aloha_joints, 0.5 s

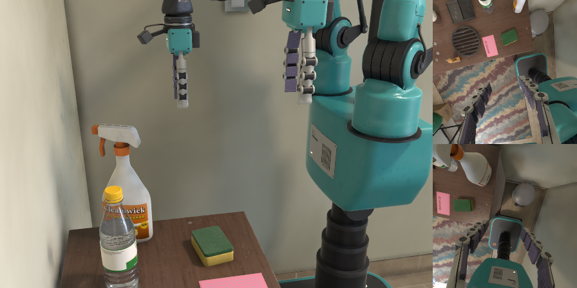R joints -26 23 119 2 88 27, 507 55 275, 1 6 -100, -2 -100 -6, 75. L joints 34 -10 105 1 90 -35, 333 359 374, 1 0 -100, -2 -100 0, 64. Torso joints 213. Camera 631 1130 616, -18 -90 -39, -98 19 0
[0.590, -0.166, 1.835, 0.020, 1.565, -0.606, 0.55, -0.461, 0.408, 2.069, 0.036, 1.541, 0.477, 0.65, 0.213]

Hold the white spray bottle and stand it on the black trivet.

[0.395, -0.014, 1.908, 0.065, 1.488, -0.499, 0.55, -0.331, 0.389, 2.169, 0.354, 1.369, 0.386, 0.00, 0.213]
